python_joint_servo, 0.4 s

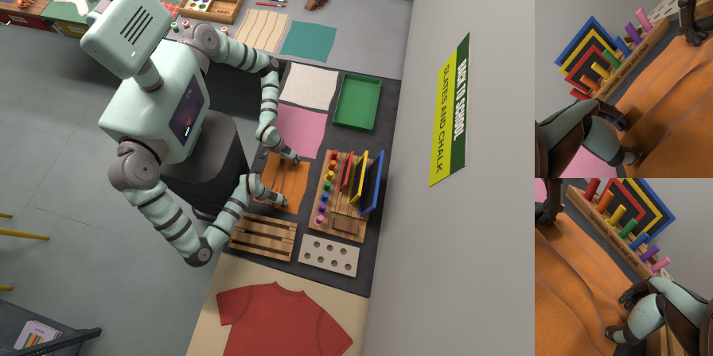R joints 38 38 -74 111 34 -93 115, 384 -103 13, 0 0 -100, 100 -3 0, 39, tips 12 13 104, 18 65 105, 3 65 105. L joints 38 37 -73 110 34 -92 112, 384 90 12, 0 0 -100, -100 2 0, 37, tips 13 -14 104, 18 -64 105, 4 -64 105. Torso joints 324. Base. Camera 486 -371 1049, -16 32 -93, 96 28 -6
right.servo_j([0.667, 0.671, -1.290, 1.943, 0.597, -1.631, 2.010])
right.gripper.move(0.039)
right.move_thumb(0.012, 0.013, 0.104)
right.move_index(0.018, 0.065, 0.105)
right.move_middle(0.003, 0.065, 0.105)
left.servo_j([0.663, 0.641, -1.281, 1.926, 0.585, -1.611, 1.948])
left.gripper.move(0.037)
left.move_thumb(0.013, -0.014, 0.104)
left.move_index(0.018, -0.064, 0.105)
left.move_middle(0.004, -0.064, 0.105)
torso.move(0.324)
base.move(0.000, 0.000, 0.000)

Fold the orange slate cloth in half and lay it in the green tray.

right.servo_j([0.666, 0.672, -1.289, 1.945, 0.598, -1.633, 2.011])
right.gripper.move(0.038)
right.move_thumb(0.012, 0.014, 0.104)
right.move_index(0.018, 0.064, 0.105)
left.servo_j([0.662, 0.641, -1.279, 1.928, 0.585, -1.614, 1.948])
left.gripper.move(0.046)
left.move_thumb(0.013, -0.013, 0.105)
left.move_index(0.017, -0.067, 0.106)
left.move_middle(0.004, -0.070, 0.107)
